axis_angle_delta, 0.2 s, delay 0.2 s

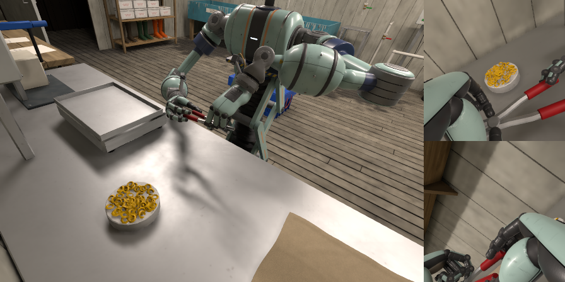R 549 58 179, 4 100 5, 99 -4 10, 38, tips 15 20 126, 24 65 125, 4 79 127, -10 43 56. L 554 165 179, -2 -17 -98, -100 4 1, 7, tips 17 -31 107, 18 -61 107, 6 -45 63, -10 -43 56. Camera 986 468 532, -64 -47 -61, -64 77 8

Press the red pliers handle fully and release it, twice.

right position: 0.0 0.1 0.0; rotation: 0.26 -0.46 0.85 0.1; gripper: 3.2; thumb: 0.0 0.6 -0.2; index: 0.0 0.9 0.0; middle: 0.2 -0.8 -0.4; ring: 0.0 -0.1 0.6
left position: 0.0 0.0 0.0; rotation: -0.52 0.43 -0.74 0.1; gripper: 0.0; thumb: 0.0 -1.0 -0.5; index: 0.2 1.1 -0.6; middle: 0.0 0.0 0.0; ring: 0.0 0.0 0.0
